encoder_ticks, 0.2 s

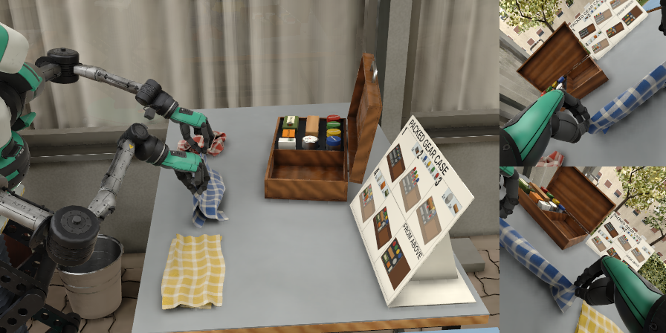R joints 70 20 -72 106 20 -84 67, 537 50 925, 22 4 -98, 97 14 22, 0, tips 16 39 125, 25 51 126, 6 52 126, -10 43 56, -22 42 51. L joints 78 78 -79 117 49 -45 46, 546 287 924, 21 -3 -98, -97 13 -21, 0, tips 16 -42 122, 23 -55 125, 6 -54 123, -10 -43 56, -22 -42 51. Torso joints 234. Base. Camera 621 -1340 1702, 4 89 -46, 100 -6 -3
2841,2277,1233,3250,2276,1090,2807,0,16,39,125,25,51,126,6,52,126,-10,43,56,-22,42,51,2938,2941,1151,3381,2610,1533,2577,0,16,-42,122,23,-55,125,6,-54,123,-10,-43,56,-22,-42,51,234,0,0,2048

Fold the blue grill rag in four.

2841,2277,1234,3249,2278,1090,2806,0,17,58,119,22,42,122,5,44,122,-10,43,56,-21,42,51,2938,2941,1152,3382,2611,1532,2577,0,16,-48,120,22,-50,123,6,-52,123,-10,-43,56,-22,-42,51,234,0,0,2048
